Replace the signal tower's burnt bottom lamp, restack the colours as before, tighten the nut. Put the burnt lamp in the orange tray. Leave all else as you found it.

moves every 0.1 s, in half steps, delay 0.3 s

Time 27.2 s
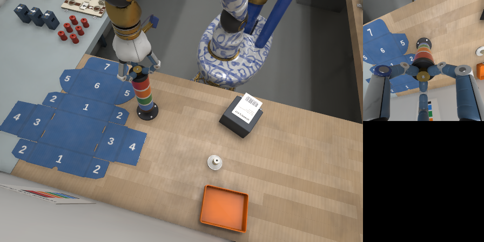C566 R473615338500600500555500416020t500481631i516508631m485509631e527562399

R499500499500384500500
R499500499503384500500
R497500497503392500500
R499500499500432500500
hold
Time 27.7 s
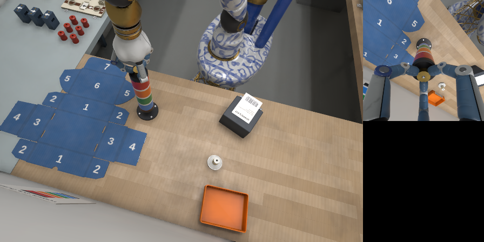C566 R473615338500600500600500505020t500482631i517509631m485509631e524562401

Rt500504498i491496495m506496496
hold
Rt500503499i493497497m505497498
R499500499500502500500t500501499i498499499m502499499
R499500499500506500500t500499500i501500500m500501500
R499500499500520500500m499501500
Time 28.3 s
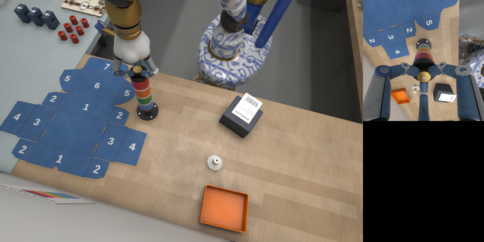C566 R473615338500600500584500554020t500482631i516509631m485510631e523562402

R499498499500538500500t500498500i501501500m499500500
R500498500500570500500t500497500i502501500m498500500
R501500499500600500500t500496500i503502500m497501500
R500500500499616501500m497501499
R500500500499618501500t500498500m498501500
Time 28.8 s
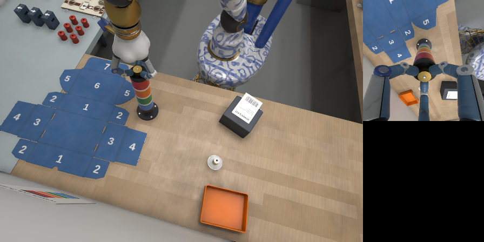C566 R472615338500600500594500535025t500480631i519510632m483511632e523562402

R501498501499618501500t500498500m498500500
R500498500499618501500t500498501i500501500m498500501
R500500500497620500500
R500500500497618500500
R500500500499618501500
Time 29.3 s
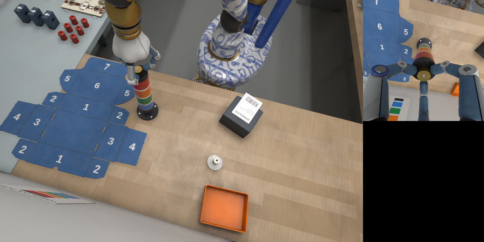C566 R473615338500600500577500436032t500476631i521512632m480512631e526562399

R499500501500618500500
R500500500499618499500
R500500500499620501500
R500498500499620501500
R500498500499618501500
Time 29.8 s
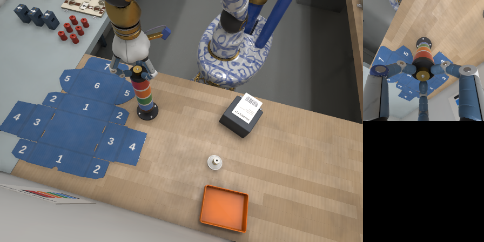C566 R472615338500600500480500402033t500475632i521512632m479512632e528562397

R499500501497618500500
R500500500499618501500
R501500501499618501500
R500500500499618501500
R500498500497620500500
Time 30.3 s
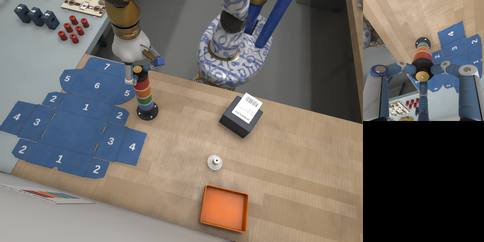C566 R472615338500600500404500473033t500475632i521512632m479512632e531562395

R500500500497620500500
R500500500500618500500
R499498501500618500500
R500500500499618501500
R501500501499618501500
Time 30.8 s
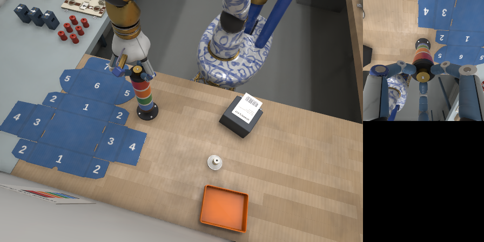C566 R473615338500600500431500573033t500475632i521512632m479512632e533562392

R501500501499618501500
R500500500500612500500
R500500500500570500500
R500500500500526500500
hold
